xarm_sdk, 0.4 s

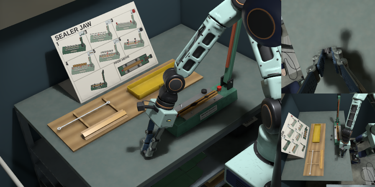R 398 232 27, 7 42 -91, 99 -16 0, 19. Base. Camera -523 875 1151, 65 -45 -61, -61 -79 -8
arm.set_servo_cartesian([398.0, 231.8, 26.7, 179.9, -24.9, 80.8])
arm.set_gripper_position(118)
base.move(0.0, 0.0, 0.0)

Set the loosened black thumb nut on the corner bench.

arm.set_servo_cartesian([397.5, 231.6, 24.0, 179.9, -24.9, 80.9])
arm.set_gripper_position(67)
base.move(0.1, 0.0, 0.0)
